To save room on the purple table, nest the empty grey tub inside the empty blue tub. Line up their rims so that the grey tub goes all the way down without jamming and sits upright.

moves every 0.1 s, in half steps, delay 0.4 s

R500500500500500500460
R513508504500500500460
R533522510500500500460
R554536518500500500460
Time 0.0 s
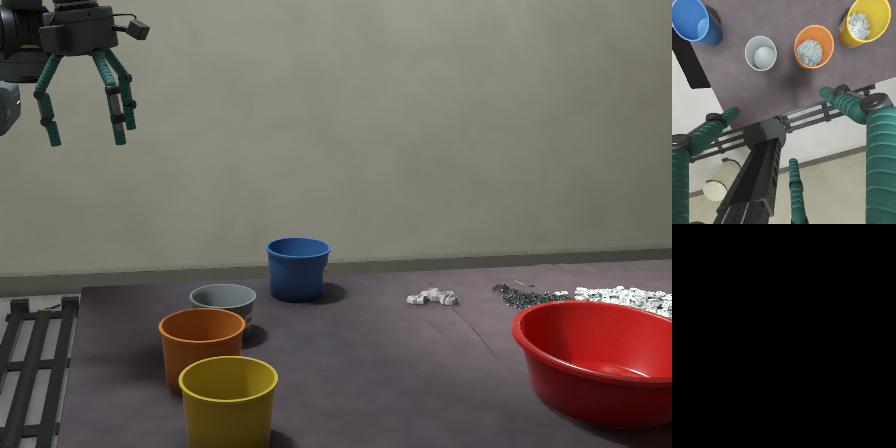C516 R413559559515599503559493419128e374457600

R571546523500500500460
R579554525498496500460
R579558525496490499460
R577560524494482501460
R575564522492474501462
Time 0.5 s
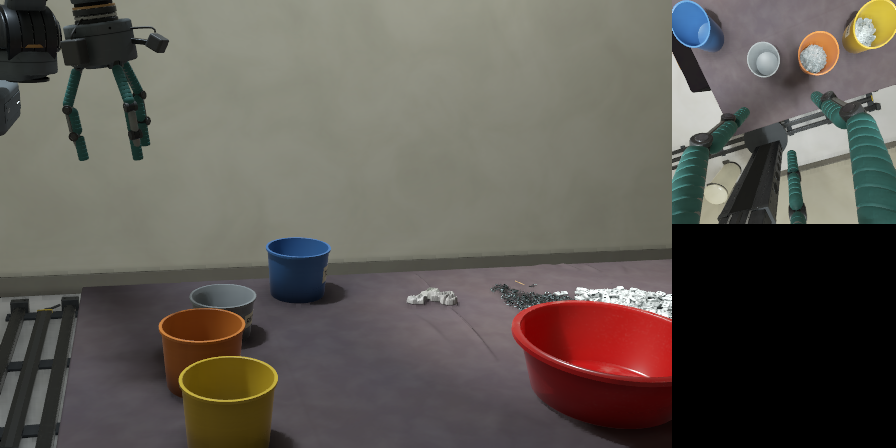C516 R421565562515599503559494419101e379459599

R569568521490470500500
R564574518490468500500
R558580517490466500500
R548584513490468500500
R539588509492470501500
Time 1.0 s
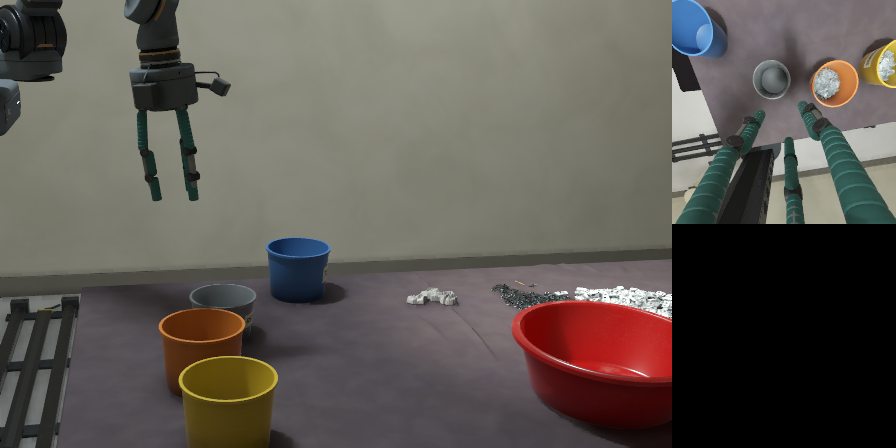C516 R442582569512599501571492430055e396469597

R528590505492472499500
R518576501494480499500
R508554499
R502530498498498498500
hold
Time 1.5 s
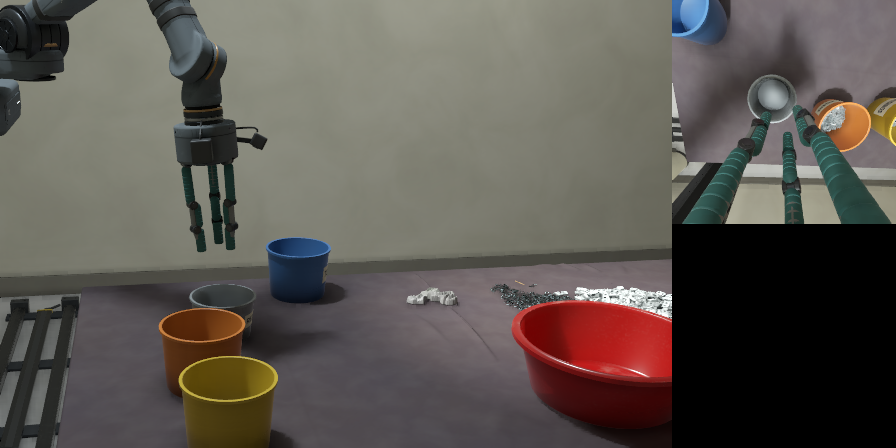C516 R455605573510599497589490455040e413486596

hold
R500500500
hold
R500508512
R498520532
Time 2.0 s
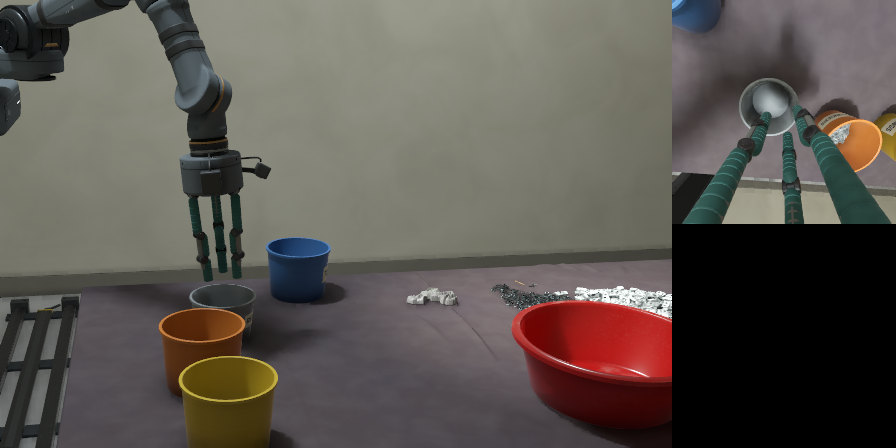C516 R457615573511599495591488461040e418495595

R500546535
R503574517
R504580501
R502568498
R500548500
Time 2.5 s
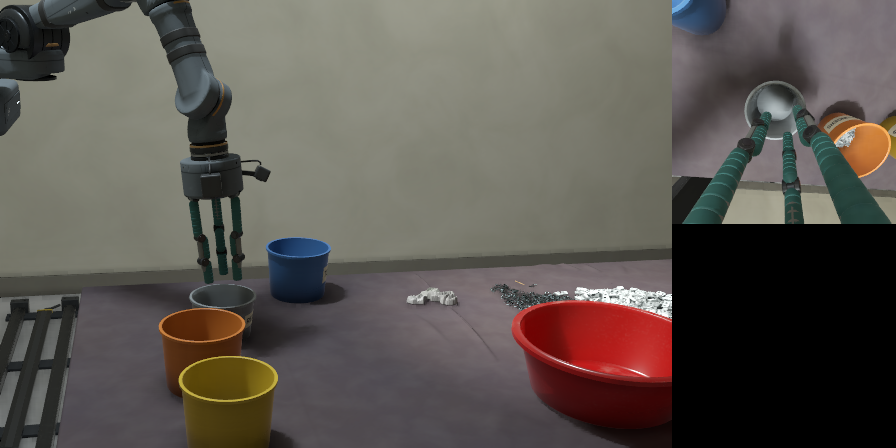C516 R457619577511599496591488461040e419496596

R500534500498500498530
R502520498
R500510500500500500500
hold
hold
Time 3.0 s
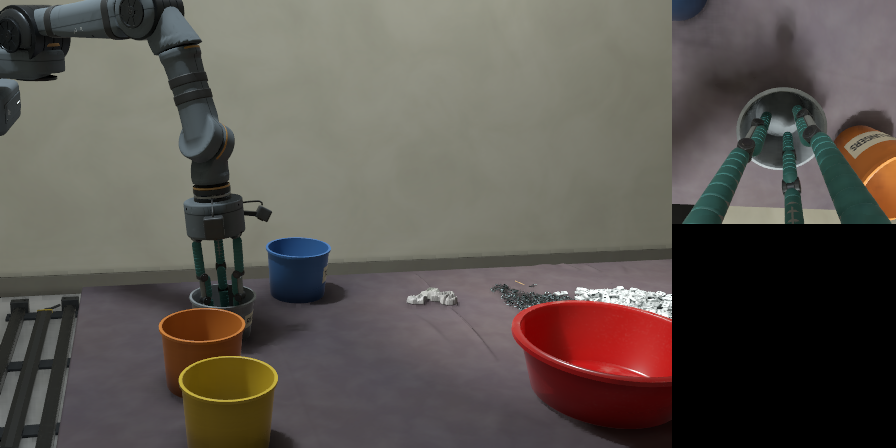C516 R457637578511599495591488461040e424511595

hold
R500500500
hold
hold
R500474500
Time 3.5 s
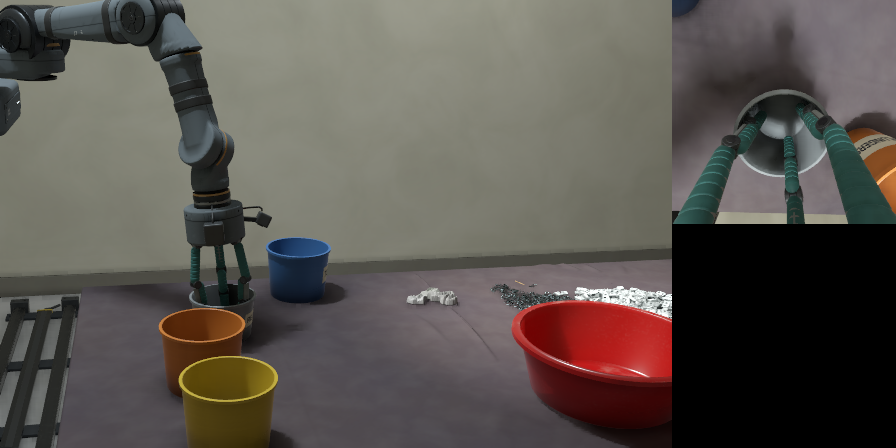C516 R457639578511599495591488461065e424514595

R500446500
R500420500500496500500
R502408502500494500500
R509406516500490500500
R518412534502486502500
R531428554502484502500
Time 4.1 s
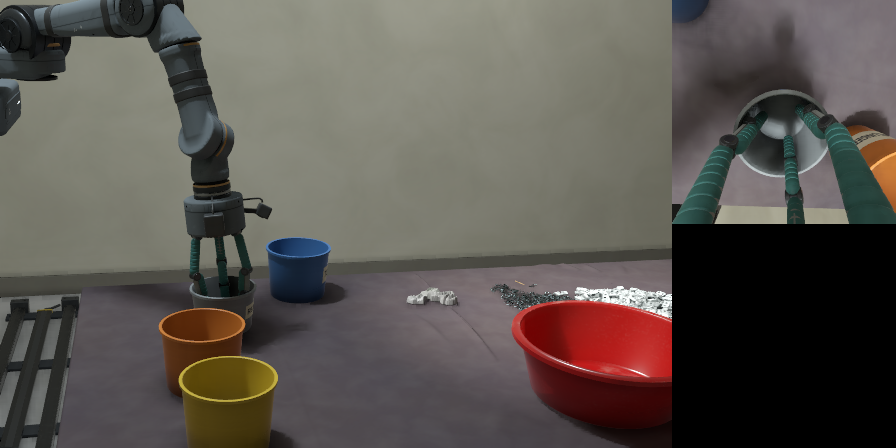C516 R457633578511599495591488461065e423508596

R542448571500484502500
R548468582500484502500
R551480587500484500500
R551490587500484500500
R551498587502484500500
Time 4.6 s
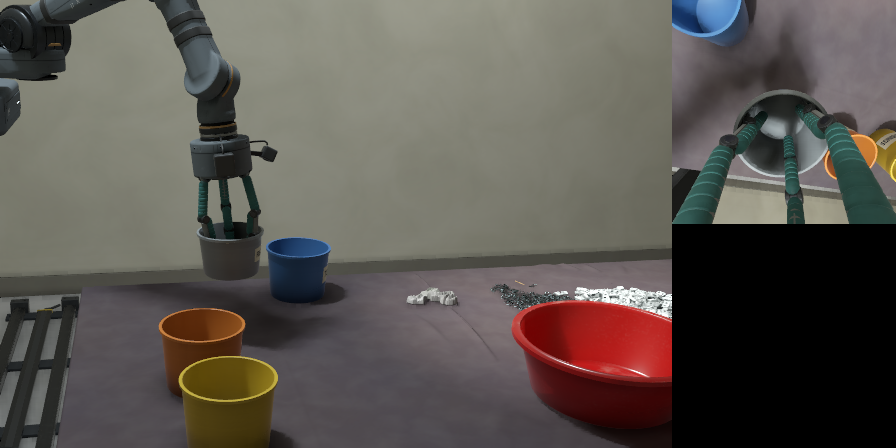C516 R461609585512599496595487471065e419490604

R553502587500484500500
R551504587500484498500
R549508586500486498500
R546512580500488498500
R534518557
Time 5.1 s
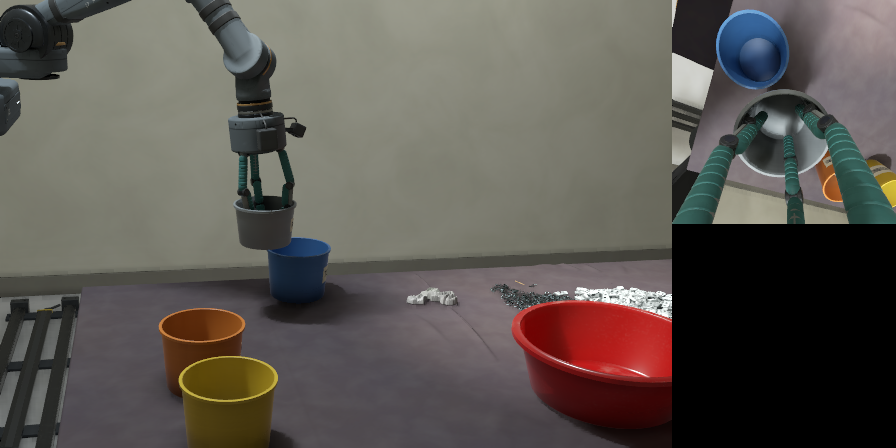C516 R474604609512599498598488485065e424491620

R521520532
R508512512
hold
R500498500
hold
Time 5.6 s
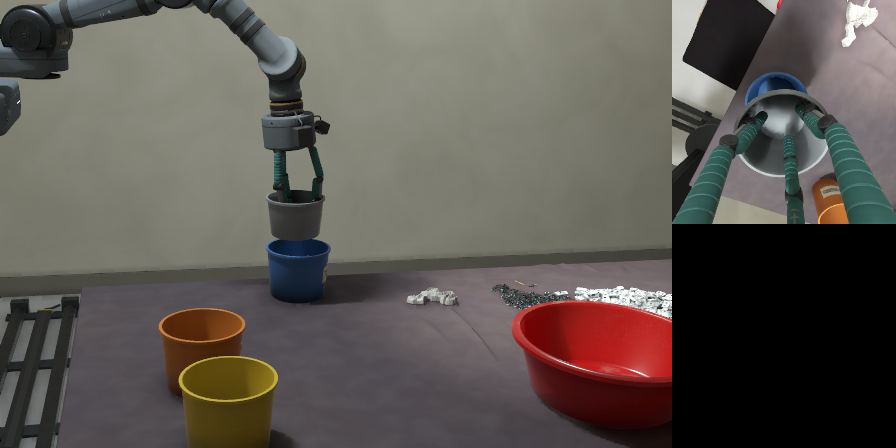C516 R487607630512599499599488497065e429500633

hold
hold
R502522500
R506544503
R506558503
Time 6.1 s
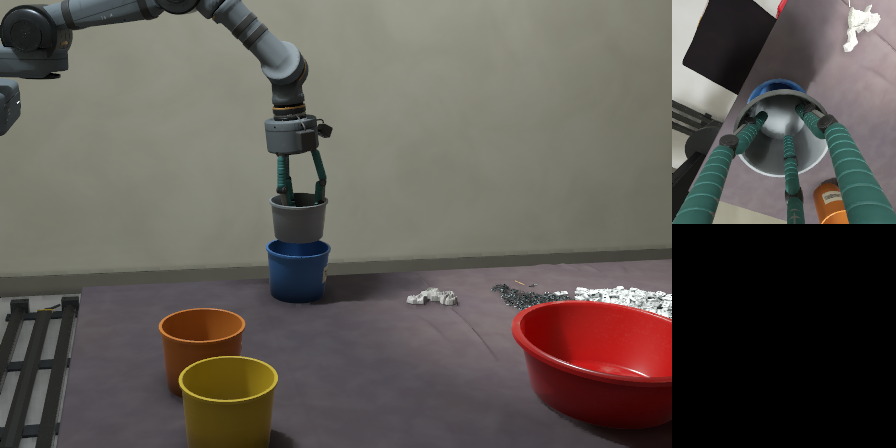C516 R488608632512599499599487497065e430502634

R502560500
R498558500
R500556500
R500554500
R502552500
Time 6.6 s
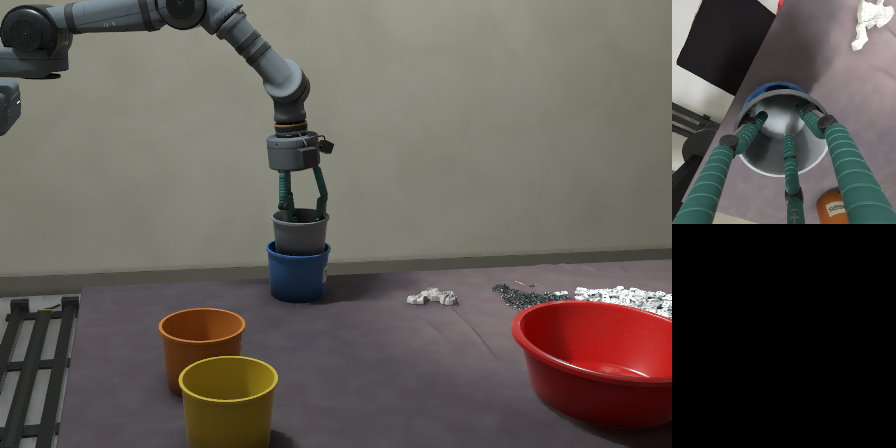C516 R488618632512599499599488497065e432508634

R502542500
R500532500
R500522500
R500516500
R500510500
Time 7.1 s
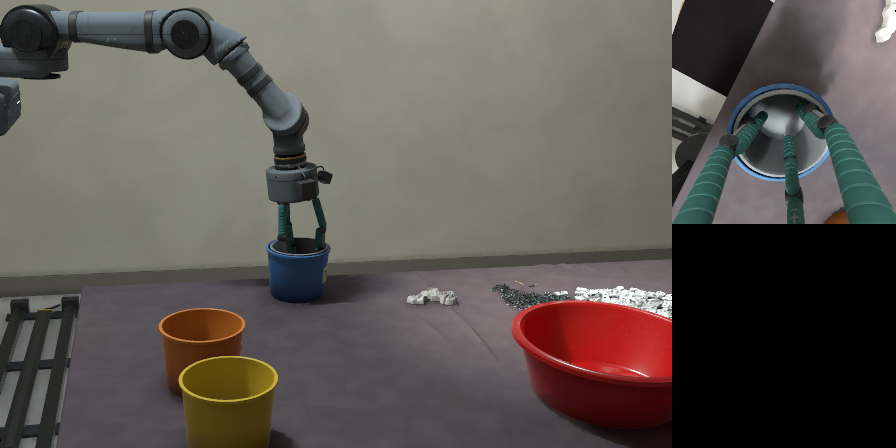C516 R488633632512599499599488497065e434521634

hold
hold
R500504500500500500490
R500504500500500500490
R500504500500498500490
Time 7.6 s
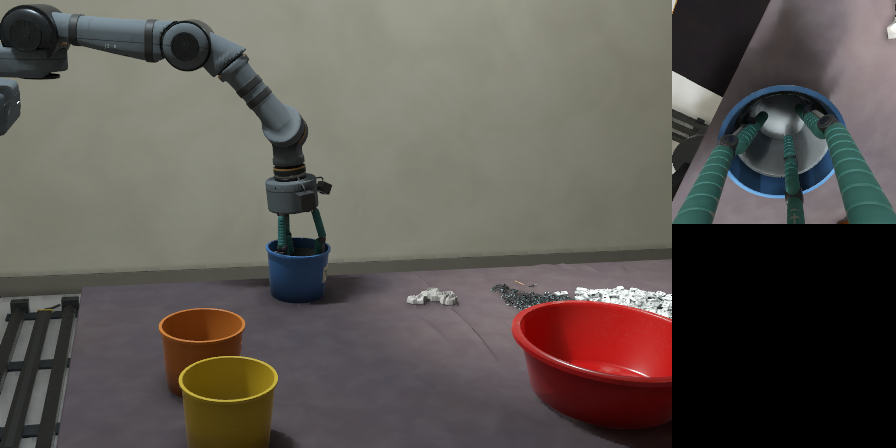C516 R488638632512599499599488497065e434527634

R500502500500498500490
R500498500500500500481
hold
hold
hold
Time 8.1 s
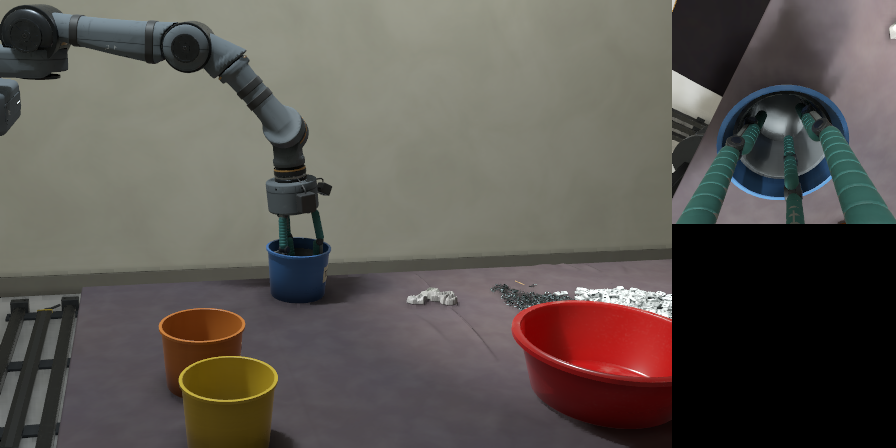C516 R488638632512599500599488497057e434528634

R498486500
R498458500
R498428500
R496406499
R498398500501500494540
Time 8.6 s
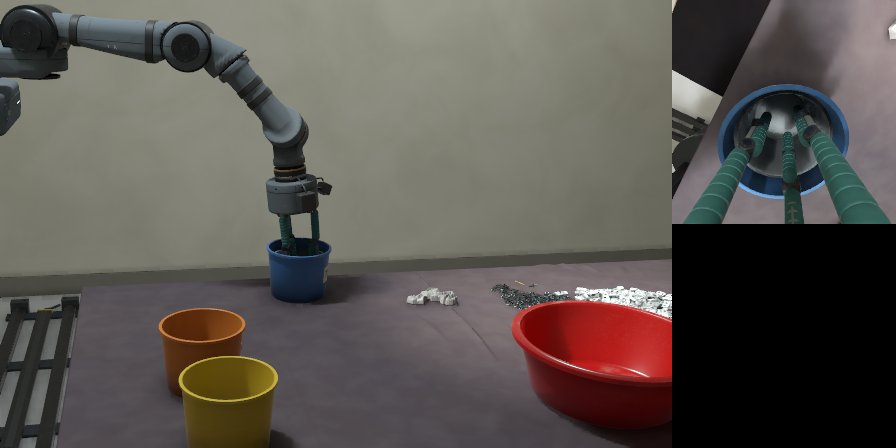C516 R488638632512599499599488497040e434527634

R500400502501500484540
R500410500500500476540
R502418502500500469540
R504434501500500469540
R504452501500500476540
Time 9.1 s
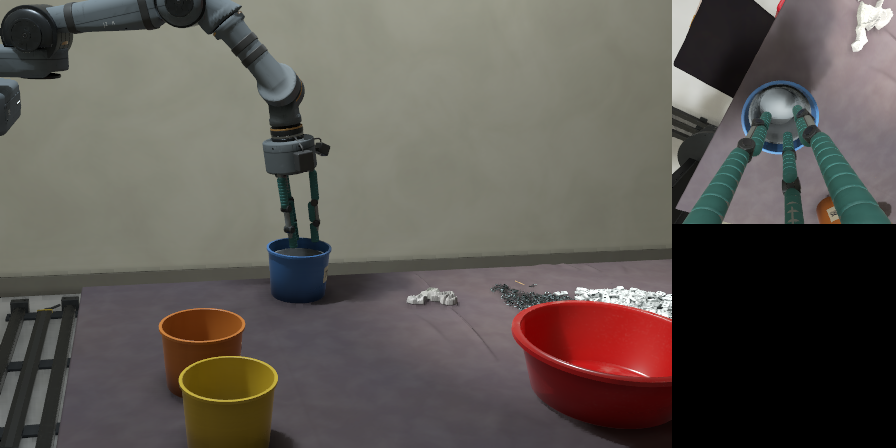C516 R488615632517599500599483497042e431507634

R504464499499500482540
R505466497499500484540
R503460496502500480540
R503448496503500474532
R504434501502500468500e458468476
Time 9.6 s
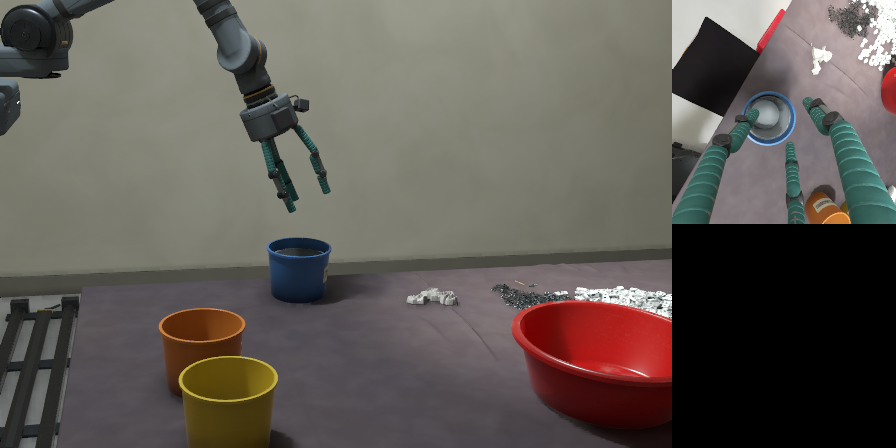C516 R489596633543590500590457497083e421485635

R503426505502498466500e461468489
R508430510502498468500
R508444503500498476500
R506462499501500484500
R504482499501500492500
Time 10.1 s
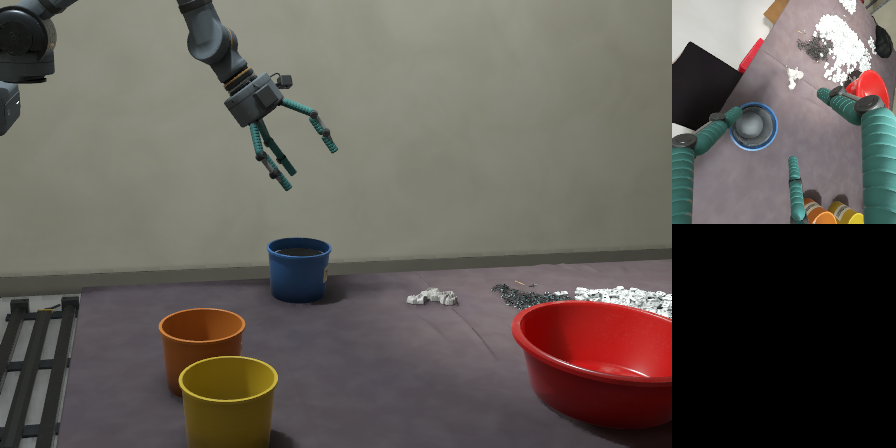C516 R490582631563577499577437497127e413476628

R502496500
hold
hold
hold
hold
